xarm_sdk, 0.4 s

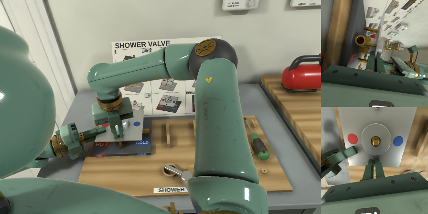R 500 -26 91, 2 0 -100, 27 -96 1, 8. L 529 33 76, 42 -91 0, 0 0 100, 4. Base. Camera -15 -179 599, 78 2 -62, -1 -100 -5
right.set_servo_cartesian([499.9, -25.8, 90.8, 179.7, -1.0, 15.7])
right.set_gripper_position(60)
left.set_servo_cartesian([528.5, 33.0, 76.3, 90.2, 0.1, 24.8])
left.set_gripper_position(28)
base.move(0.0, 0.0, 0.0)

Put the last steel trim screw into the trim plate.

right.set_servo_cartesian([497.6, -26.7, 91.2, 180.0, -0.6, -33.1])
right.set_gripper_position(2)
left.set_servo_cartesian([529.0, 32.6, 76.8, 90.2, 0.2, 25.0])
left.set_gripper_position(0)
base.move(0.0, 0.1, 0.0)
